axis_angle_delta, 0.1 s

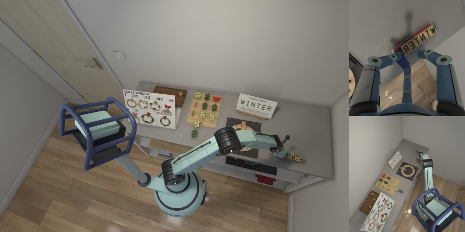R 301 -604 942, 14 -38 -91, -89 -45 5, 38, tips 0 -23 147, 29 17 147, -19 13 147. Base. Camera -192 -253 2266, 42 27 -87, 26 -95 -17

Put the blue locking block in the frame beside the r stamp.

position: 0.0 0.0 0.0; gripper: 2.3; thumb: 0.0 0.7 -0.2; index: 0.0 -0.1 0.0; middle: 0.7 -1.0 -0.4
base: 0.0 -0.7 0.0
